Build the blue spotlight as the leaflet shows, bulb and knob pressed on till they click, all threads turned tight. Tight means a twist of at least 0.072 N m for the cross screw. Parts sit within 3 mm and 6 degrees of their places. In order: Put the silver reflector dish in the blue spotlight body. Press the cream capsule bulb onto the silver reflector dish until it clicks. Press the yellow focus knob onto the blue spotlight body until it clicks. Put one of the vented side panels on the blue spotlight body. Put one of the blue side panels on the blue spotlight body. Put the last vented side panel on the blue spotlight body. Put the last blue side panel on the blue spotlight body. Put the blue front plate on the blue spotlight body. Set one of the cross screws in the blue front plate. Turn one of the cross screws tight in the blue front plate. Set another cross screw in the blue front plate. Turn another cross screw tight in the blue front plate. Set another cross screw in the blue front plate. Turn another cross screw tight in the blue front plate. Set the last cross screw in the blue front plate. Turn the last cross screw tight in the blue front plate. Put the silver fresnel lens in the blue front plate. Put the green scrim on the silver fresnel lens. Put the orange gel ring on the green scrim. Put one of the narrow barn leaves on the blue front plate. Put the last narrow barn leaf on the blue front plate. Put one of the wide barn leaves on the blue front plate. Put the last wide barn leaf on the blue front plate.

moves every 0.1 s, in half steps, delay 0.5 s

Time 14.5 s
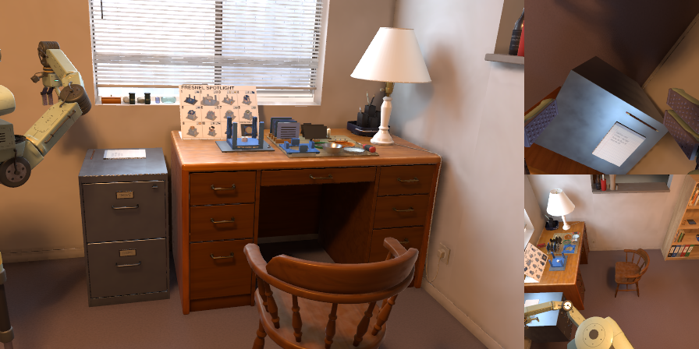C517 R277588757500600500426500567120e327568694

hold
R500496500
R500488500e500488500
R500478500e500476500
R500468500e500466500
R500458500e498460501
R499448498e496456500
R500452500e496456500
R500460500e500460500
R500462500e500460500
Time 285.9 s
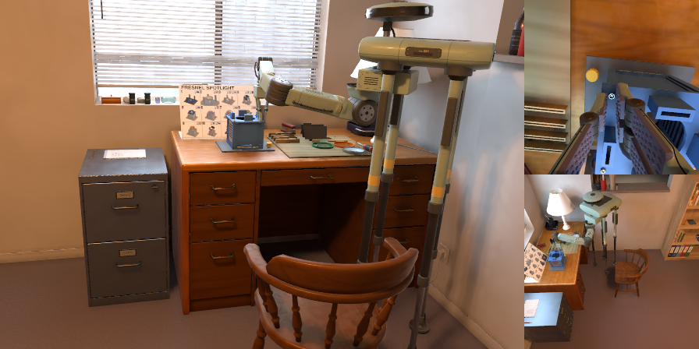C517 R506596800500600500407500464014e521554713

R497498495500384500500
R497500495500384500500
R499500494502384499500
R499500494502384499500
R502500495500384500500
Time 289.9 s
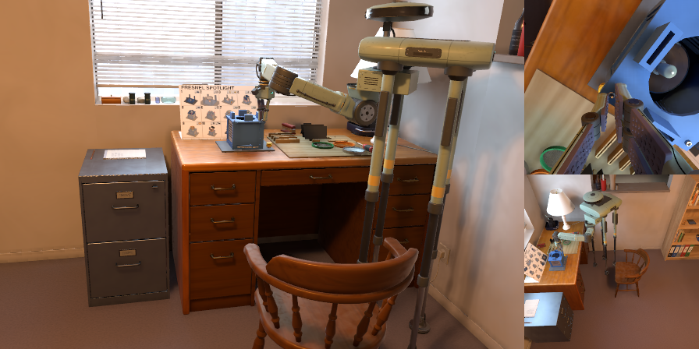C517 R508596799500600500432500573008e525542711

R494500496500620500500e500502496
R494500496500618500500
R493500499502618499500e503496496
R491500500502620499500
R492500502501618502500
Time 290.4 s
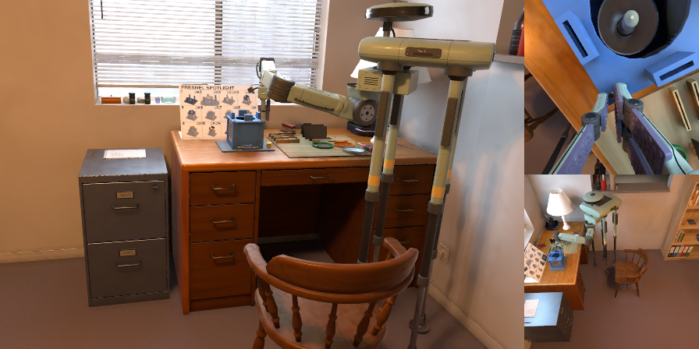C517 R508596798500600500534500594008e523550710

R493500504501614502500e501494502
R494500505500618500500e503488501
R494500505500620500500e497506504
R495502507502618499500e500494504
R497502508502616499500e500494504
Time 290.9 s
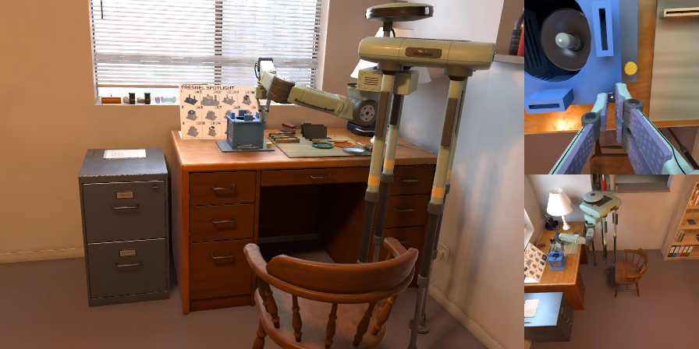C517 R506596796500600500600500510008e523551709

R497502508500618500500
R500502509500618500500e499498507
R502502508500616500500e502490504
R504502507502618499500e496508506
R504502507502616499500
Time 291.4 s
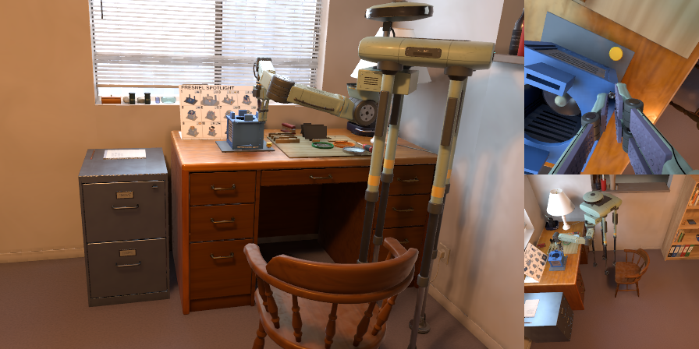C517 R505596797500600500554500416008e523550710

R505502506500616500500
R506502504500614500500
R504502503500580500500
R503502501500530500500
hold
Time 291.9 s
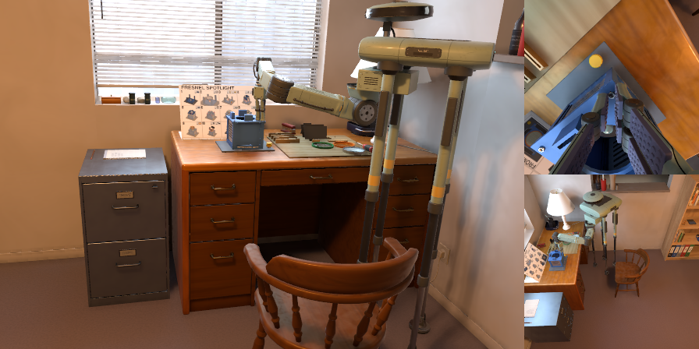C517 R505596799500600500448500415008e522551712

hold
R500502500500500500510
R500502500500500500508
hold
hold
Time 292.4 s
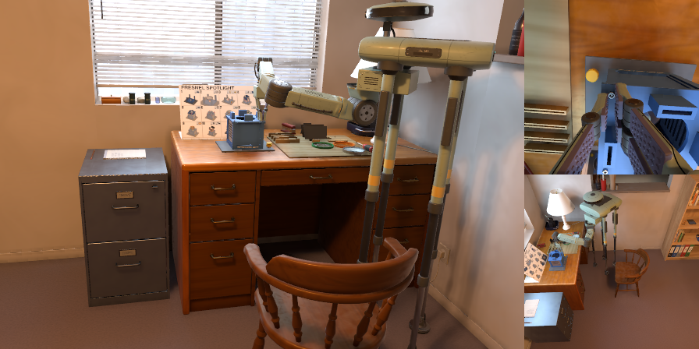C517 R506596800500600500406500467008e521556713

R500500500500480500500
R497500499500436500500
R494498496500398500500
R495498494500384500500
R497500495502384499500
R497500495502384499500
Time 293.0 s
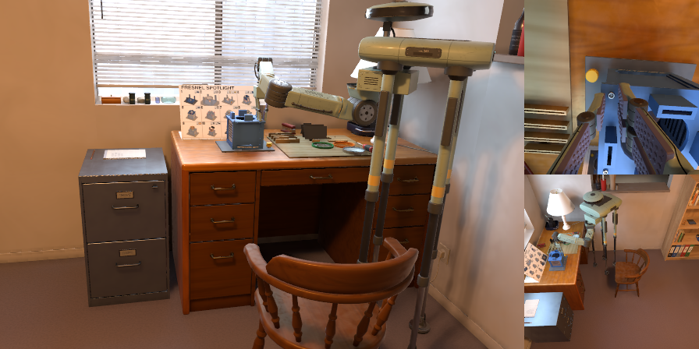C517 R506596800500600500406500467016e521556713

R499500494500382500500
R502500495500384500500
R501500493500382500500
R504498494500382500500
R504500496500382500500
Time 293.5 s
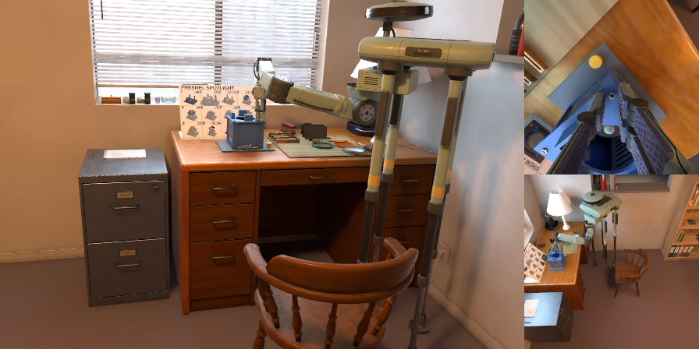C517 R505596799500600500455500411016e522551712

R505500497500382500500e506486495
R505500497500382500500e504492496
R506500499500382500500e503496496
R507500501500384500500e499502498
R507500501500382500500e502496499
